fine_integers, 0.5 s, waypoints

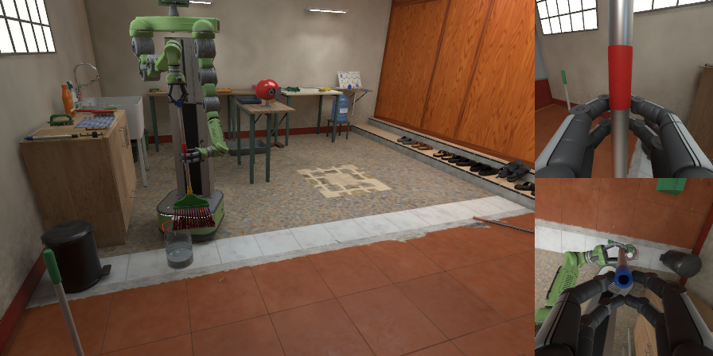R 482 161 1091, -1 -1 -100, 59 -81 0, 18, tips 18 -17 147, 18 17 147, -18 7 143, -18 -6 143. L 497 162 786, 71 -71 0, -71 -71 0, 0, tips 18 4 146, 18 -7 145, -18 -7 145, -18 3 145. Base. Camera 2040 807 1347, -92 -9 -39, -11 99 2
48231,16139,109099,29815,9755,-107,1789,1809,-1724,14686,1842,1665,14661,-1842,681,14272,-1842,-582,14264,49714,16154,78561,17560,-7276,17581,0,1840,393,14560,1842,-699,14548,-1842,-748,14513,-1842,347,14490,0,0,0

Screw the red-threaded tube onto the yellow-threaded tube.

48231,16136,109208,29821,9751,-73,260,1813,-644,14294,1842,155,14049,-1842,294,14082,-1842,-190,14071,49703,16159,78574,17568,-7288,17583,3570,1840,2577,14660,1842,-2600,14653,-1842,-2561,14716,-1842,2609,14696,-20,8,3
